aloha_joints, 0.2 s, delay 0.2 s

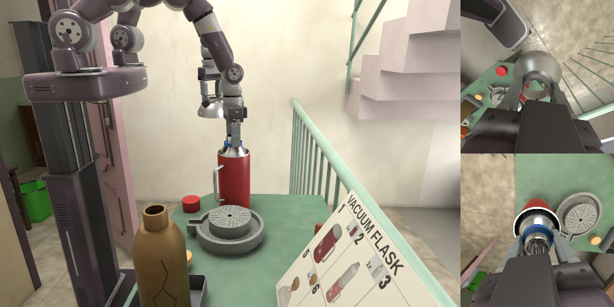R joints -15 50 27 76 0 27 0, 484 -73 255, 0 0 -100, 26 -97 0, 61. L joints -6 16 36 104 0 24 137, 391 157 367, -1 0 -100, 76 65 -1, 57. Torso joints 938. Base. Camera 520 -1014 539, -5 94 -33, 100 4 -2
[-0.099, 0.280, 0.631, 1.812, -0.007, 0.427, 2.382, 0.61, -0.266, 0.871, 0.479, 1.322, 0.008, 0.468, -0.003, 0.65, 0.938, 0.000, 0.000, 0.000]

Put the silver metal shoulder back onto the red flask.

[-0.099, 0.281, 0.630, 1.811, -0.007, 0.429, 2.382, 0.50, -0.266, 0.872, 0.480, 1.322, 0.010, 0.465, -0.005, 0.89, 0.938, 0.000, 0.000, 0.000]
